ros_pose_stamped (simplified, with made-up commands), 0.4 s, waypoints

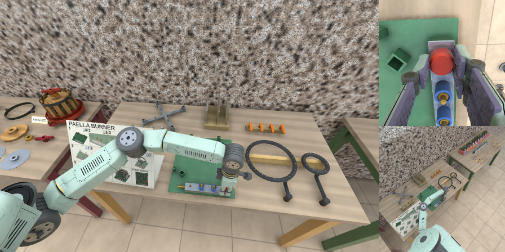R 478 -598 55, 0 0 -100, -100 2 0, 30. Base. Camera 141 -511 785, 68 12 -72, 14 -99 -3
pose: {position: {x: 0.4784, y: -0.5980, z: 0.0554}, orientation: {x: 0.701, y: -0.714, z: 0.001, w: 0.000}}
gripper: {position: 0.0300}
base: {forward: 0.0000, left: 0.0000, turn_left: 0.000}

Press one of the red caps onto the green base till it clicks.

pose: {position: {x: 0.4783, y: -0.5979, z: 0.0453}, orientation: {x: 0.701, y: -0.713, z: -0.002, w: 0.002}}
gripper: {position: 0.0000}
base: {forward: 0.0001, left: 0.0002, turn_left: 0.000}
